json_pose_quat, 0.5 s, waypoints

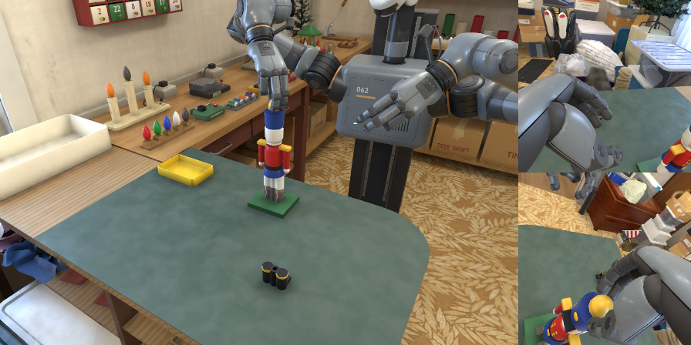R 482 -207 296, -1 0 -100, 76 65 -1, 33, tips 17 22 123, 26 72 125, 6 72 125, -14 42 56. L 506 19 303, -7 -70 -71, -99 10 -1, 36, tips 17 -21 124, 26 -73 125, 6 -73 125, -13 -40 67. Camera 1258 128 604, -77 -38 -51, -43 90 -1
{"right": {"position": [0.482, -0.207, 0.296], "rotation": [0.007, -0.415, -0.910, 0.001], "gripper": 0.033, "thumb": [0.017, 0.022, 0.123], "index": [0.026, 0.072, 0.125], "middle": [0.006, 0.072, 0.125], "ring": [-0.014, 0.042, 0.056]}, "left": {"position": [0.506, 0.019, 0.303], "rotation": [0.282, 0.618, -0.686, 0.259], "gripper": 0.036, "thumb": [0.017, -0.021, 0.124], "index": [0.026, -0.073, 0.125], "middle": [0.006, -0.073, 0.125], "ring": [-0.013, -0.040, 0.067]}}

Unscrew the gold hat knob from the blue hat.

{"right": {"position": [0.484, -0.203, 0.296], "rotation": [0.005, -0.828, -0.561, -0.002], "gripper": 0.034, "thumb": [0.016, 0.022, 0.123], "index": [0.026, 0.073, 0.125], "middle": [0.006, 0.073, 0.125], "ring": [-0.013, 0.040, 0.066]}, "left": {"position": [0.507, 0.020, 0.304], "rotation": [0.282, 0.620, -0.685, 0.260]}}
